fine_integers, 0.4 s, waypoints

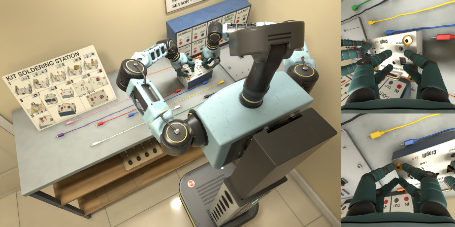R 505 -172 89, 9 -2 -100, 24 97 0, 12, tips 19 -13 130, 19 15 130, -19 6 131, -19 -5 131. L 519 -49 93, -6 -49 -87, 10 86 -50, 23, tips 19 19 132, 19 -20 131, -19 -19 131, -19 20 131. Base. Camera -211 353 963, 51 -20 -84, -43 -90 -5
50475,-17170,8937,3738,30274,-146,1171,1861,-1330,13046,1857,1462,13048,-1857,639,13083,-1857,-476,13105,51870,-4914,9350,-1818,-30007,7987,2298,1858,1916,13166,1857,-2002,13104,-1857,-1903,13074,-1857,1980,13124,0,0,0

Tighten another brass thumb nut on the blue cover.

49499,-18397,8745,18035,24850,-699,0,1862,-566,12751,1857,296,12552,-1857,-681,12435,-1857,815,12445,51779,-4845,8025,-1871,-29978,7990,4126,1858,3814,13365,1857,-1995,13112,-1857,-1922,13071,-1857,3760,13413,-4,12,-2
